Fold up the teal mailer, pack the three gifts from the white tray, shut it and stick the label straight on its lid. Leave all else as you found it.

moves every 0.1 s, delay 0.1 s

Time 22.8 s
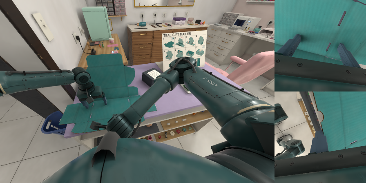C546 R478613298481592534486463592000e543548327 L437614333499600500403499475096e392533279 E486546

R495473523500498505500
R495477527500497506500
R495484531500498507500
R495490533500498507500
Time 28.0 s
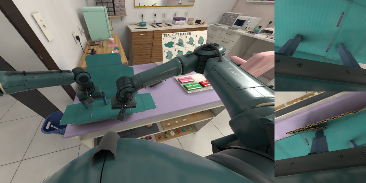C546 R481608320483598514403486481000e561536328 L437614333499600501403499475096e392533279 E486546

R503454508507501501500
R505462510505501501500
R508476519
R512487531498499501500
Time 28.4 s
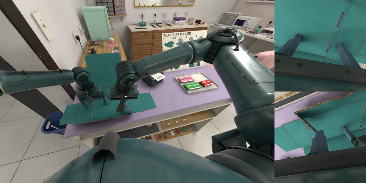C546 R483591325482596522403486482000e566526326 L437614333499600501403499475096e392533279 E486546

R517493541495499502500
R520495547494499502500
R520496549495499502500
R520497547495499502500
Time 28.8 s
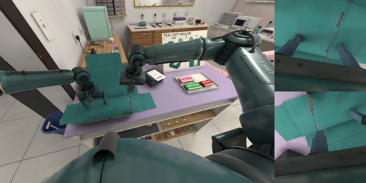C546 R491588341479597515404482481000e574528324 L437614333499600501403499475096e392533279 E486546

R520504541498500502500
R521513537503501503500
R522522533507502505500e521512493
R522526531509502505500e521511492
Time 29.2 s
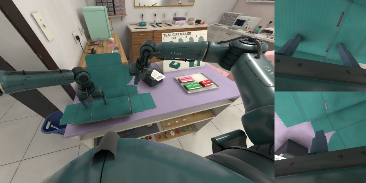C546 R501593360473595516405476482000e584533322 L437614333499600501403499475096e392533279 E486546

R515529529508502504500
R502533527506502503500
R496528520504501501500
R496514510502501500500
